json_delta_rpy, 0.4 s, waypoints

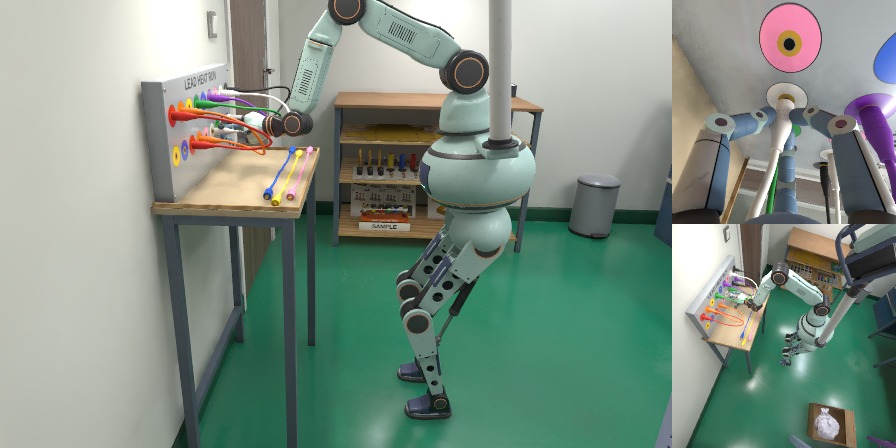R 684 -39 938, 94 -29 -15, 0 -46 89, 15, tips 0 -18 145, 12 7 144, -11 10 144. Base. Camera 273 1530 1245, 4 -93 -36, -100 -4 1

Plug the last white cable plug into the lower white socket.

{"arm": {"position": {"x": 7.7, "y": -0.1, "z": -0.2}, "grip": 0.01, "thumb": {"thumb_x": 0.0, "thumb_y": 24.8, "thumb_z": -14.0}, "index": {"index_x": -26.1, "index_y": -15.7, "index_z": -20.8}, "middle": {"middle_x": 25.3, "middle_y": -18.2, "middle_z": -19.7}}, "base": {"forward": 0.1, "left": 0.0, "turn_left": 0.0}}
